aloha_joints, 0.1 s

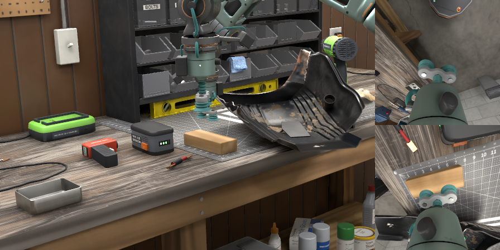R joints 128 21 -26 85 -12 -40 111, 542 -529 83, 1 0 -100, 70 -71 0, 40. L joints 138 -7 48 90 40 -48 11, 506 -27 223, 0 0 -100, 0 100 0, 40. Torso joints 728. Camera 403 1081 462, 12 -96 -24, -99 -11 -4
[2.416, -0.128, 0.845, 1.572, 0.702, -0.835, 0.193, 1.00, 2.229, 0.358, -0.460, 1.480, -0.211, -0.694, 1.945, 1.00, 0.728]

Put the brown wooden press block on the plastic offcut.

[2.416, -0.128, 0.845, 1.571, 0.702, -0.836, 0.192, 1.00, 2.221, 0.359, -0.457, 1.486, -0.210, -0.680, 1.945, 1.00, 0.727]
